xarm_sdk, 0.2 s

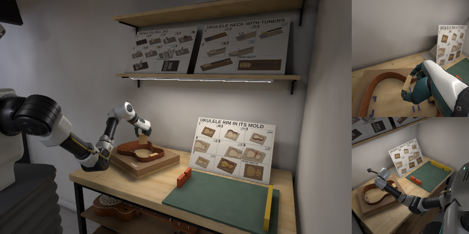R 606 -388 1043, 40 12 -91, 28 -96 0, 30, tips 16 15 124, 14 75 125, 6 45 62, -10 43 56, -22 41 50. Base. Camera -585 -610 1414, 98 2 -21, 3 -100 0
arm.set_servo_cartesian([605.9, -387.5, 1042.7, -179.9, -24.6, 16.1])
arm.set_gripper_position(268)
arm.move_thumb(15.9, 14.5, 124.2)
arm.move_index(14.4, 74.9, 125.5)
arm.move_middle(6.4, 44.6, 62.5)
arm.move_ring(-10.3, 42.8, 55.6)
arm.move_little(-21.9, 41.5, 50.5)
base.move(0.0, 0.0, 0.0)

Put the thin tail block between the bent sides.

arm.set_servo_cartesian([633.2, -350.2, 1041.8, -179.8, -25.1, 26.6])
arm.set_gripper_position(133)
arm.move_thumb(16.8, 24.4, 123.2)
arm.move_index(16.3, 65.5, 124.0)
arm.move_ring(-10.5, 43.1, 55.2)
arm.move_little(-21.2, 40.6, 51.1)
base.move(0.0, -0.1, 0.0)
